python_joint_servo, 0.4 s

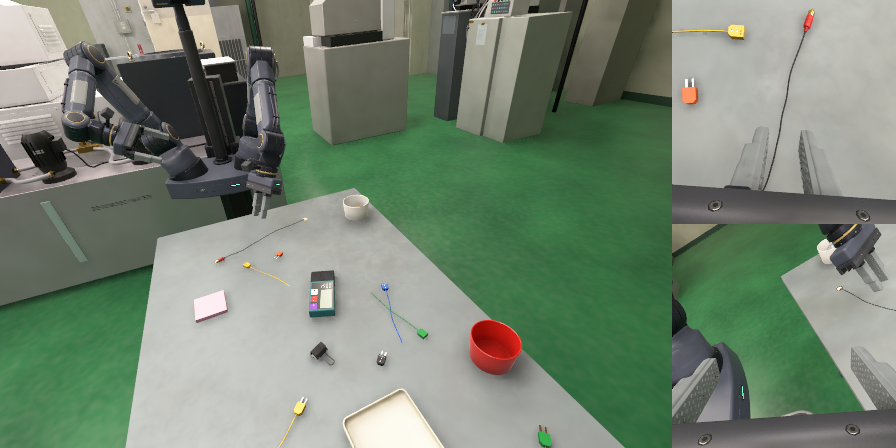R joints 1 12 -6 107 44 78 84, 386 -103 286, -7 89 -45, 94 -10 -33, 110. L joints -9 39 -17 92 23 35 109, 578 172 90, 31 -35 -89, -74 -68 1, 25. Torso joints 531. Base. Camera 1496 272 601, -83 13 -54, 21 98 -8
right.servo_j([0.021, 0.206, -0.112, 1.871, 0.776, 1.362, 1.470])
right.gripper.move(0.110)
left.servo_j([-0.149, 0.677, -0.301, 1.600, 0.408, 0.605, 1.894])
left.gripper.move(0.025)
torso.move(0.531)
base.move(0.000, 0.000, 0.000)

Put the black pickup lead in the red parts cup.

right.servo_j([0.021, 0.207, -0.112, 1.870, 0.776, 1.362, 1.470])
left.servo_j([-0.233, 0.773, -0.383, 1.518, 0.334, 0.661, 2.014])
left.gripper.move(0.019)
